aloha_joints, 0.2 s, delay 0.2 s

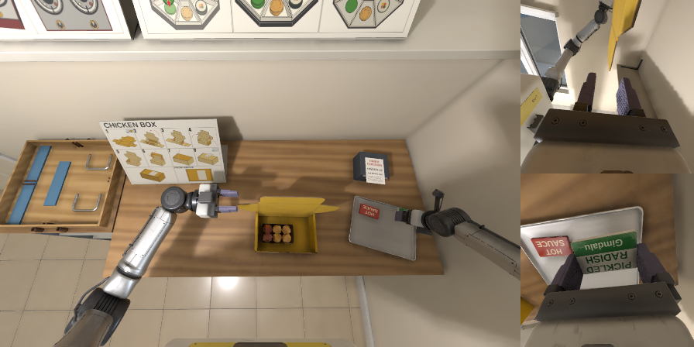R joints 14 73 -61 84 64 -33 34, 340 -577 83, 20 -5 -98, -24 -97 0, 85. L joints 1 27 -25 104 115 -63 92, 365 80 268, -2 -100 1, 100 -2 0, 35. Torso joints 613. Base. Head 0 69. Camera 216 0 886, 36 0 -93, 0 -100 0
[0.016, 0.477, -0.430, 1.808, 2.000, -1.105, 1.605, 0.38, 0.246, 1.279, -1.072, 1.460, 1.113, -0.580, 0.585, 0.90, 0.613, 0.000, 0.000, 0.000, 0.001, 1.201]

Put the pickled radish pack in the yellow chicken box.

[0.015, 0.479, -0.430, 1.809, 2.000, -1.105, 1.605, 0.38, 0.211, 1.291, -1.050, 1.571, 0.960, -0.631, 0.853, 0.87, 0.613, 0.000, 0.000, 0.000, 0.002, 1.200]
